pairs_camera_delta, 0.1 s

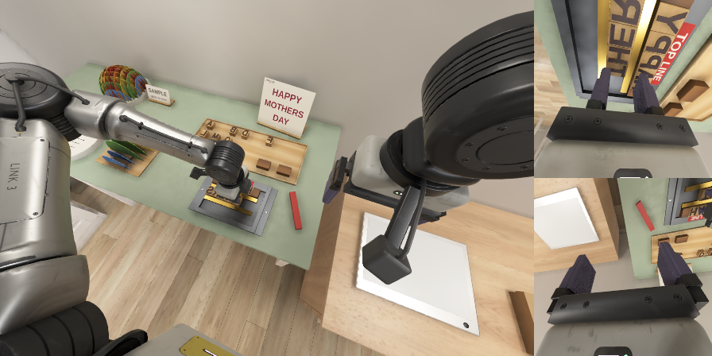R 146 35 265, 0 47 88, -93 -31 17, 94. L -93 46 551, -1 47 88, 34 -83 44, 36. Camera 569, 0 -47 -88

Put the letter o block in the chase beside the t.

R: position x=+0 y=+0 z=+0 | L: position x=-10 y=-43 z=+9 grip=+9
